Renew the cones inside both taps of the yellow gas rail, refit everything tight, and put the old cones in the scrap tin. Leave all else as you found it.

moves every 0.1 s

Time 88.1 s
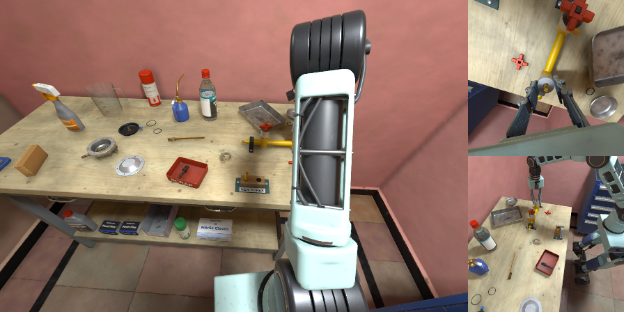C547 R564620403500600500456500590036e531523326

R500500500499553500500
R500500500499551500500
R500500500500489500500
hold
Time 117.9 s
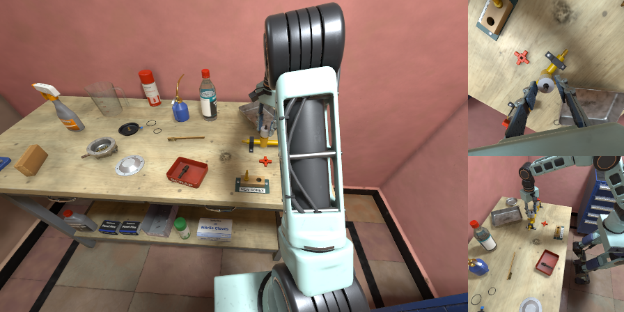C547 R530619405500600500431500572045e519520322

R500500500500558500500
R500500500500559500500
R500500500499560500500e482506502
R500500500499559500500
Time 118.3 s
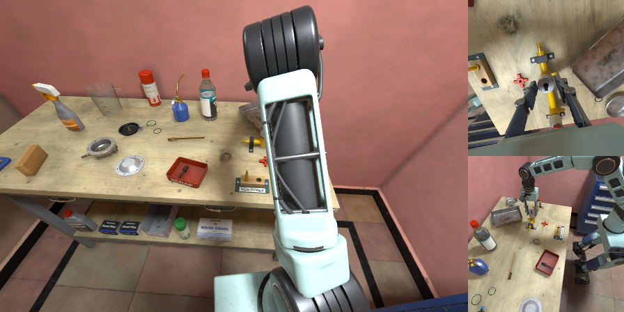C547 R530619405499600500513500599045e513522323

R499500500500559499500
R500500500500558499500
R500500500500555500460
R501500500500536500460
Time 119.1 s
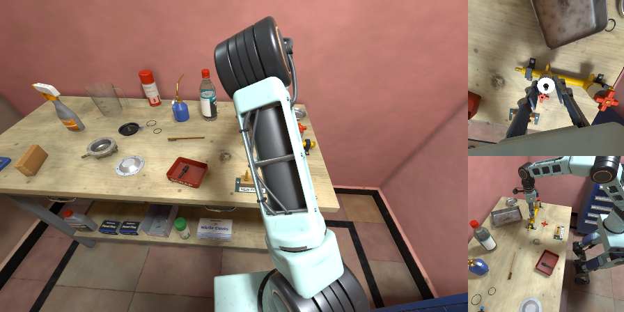C547 R530619405500600500591500542036e505525324

hold
hold
R500500500500474500500
R500500500500449500500
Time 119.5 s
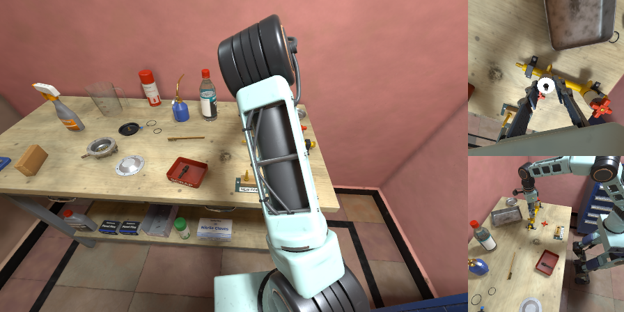C547 R530619405500600500583500556036e507525324

R500500500500442500500
R500500500500441500500
R500500500500441500500
R500500500500441500500
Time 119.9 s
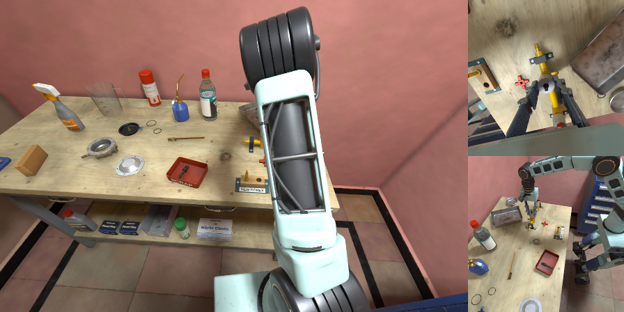C547 R530618405500600500498500600036e513522323

R500500500500441501500
R500500500500441501500
R500500500500441500500
R500500500500442500500
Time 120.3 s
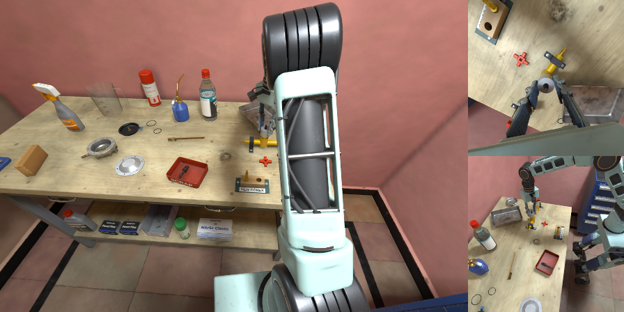C547 R530618405500600500421500561036e519520322

R500500500500441501500
R500500500500440501500
R500500500500441500500
R500500500500441500500
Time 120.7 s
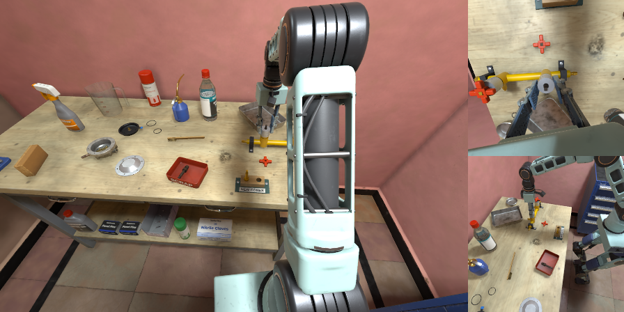C547 R530618405500600500403500476036e525519322

R500500500500441500500e510500501
R500500500500442500500
R500500500500442500500
R500500500500441500500
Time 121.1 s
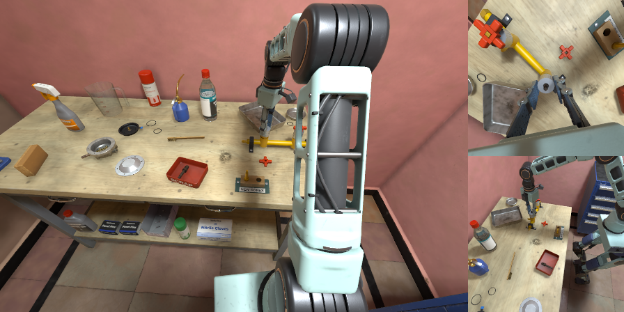C547 R530618405500600500458501409036e530519322

R499500500500440500500
R499500500500441500500
R499500500500441500500
R499500500500440500500
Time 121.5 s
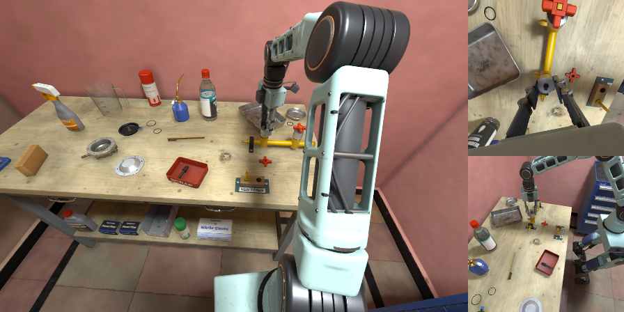C547 R530618405500600501545500411036e536520322

R500500500500441500500
R500500500500445500510
R500500500500465500509
R500500500500485500500
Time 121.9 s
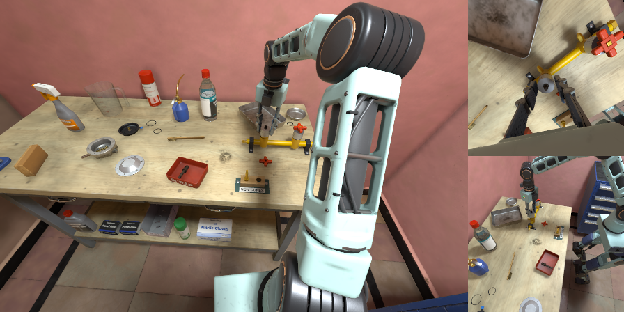C547 R530618405500600501590500457045e541520322

hold
hold
hold
hold
R500500500499521500500
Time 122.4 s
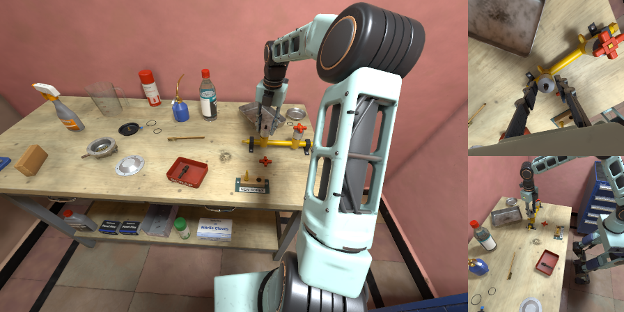C547 R530618405500600501591500458045e542520322

R500500500499542500500
R499500500500549500500
R500500500500549500500
R500500500500549500500
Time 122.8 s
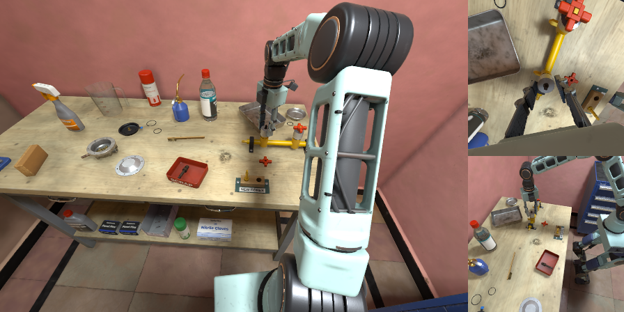C547 R530618405500600500543500410045e537520322

R500500500500549500500
R500500500500550500500
R500500500500550499500
R500500500500549499500
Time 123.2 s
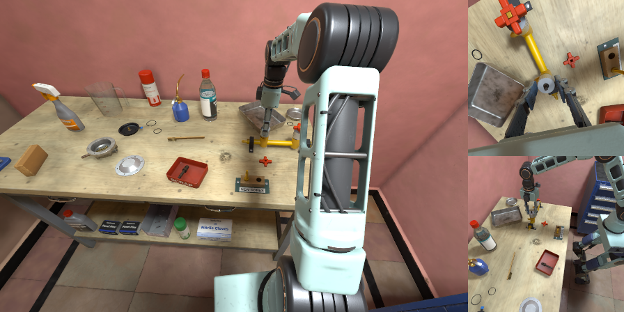C547 R530618405500600500470500405045e532519322

R500500500500546500460
R500500500500530500460
R500500500500513500460
R500500500500504500463
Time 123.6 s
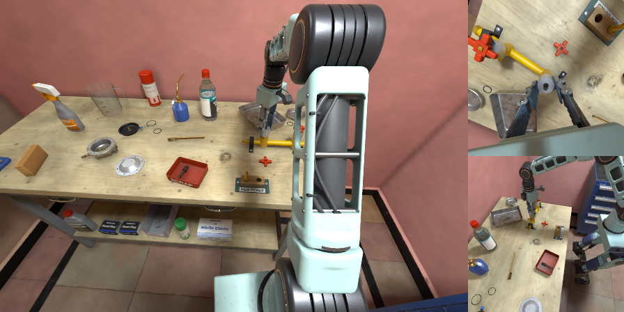C547 R530618405500600500431500428036e529519322

hold
hold
hold
hold
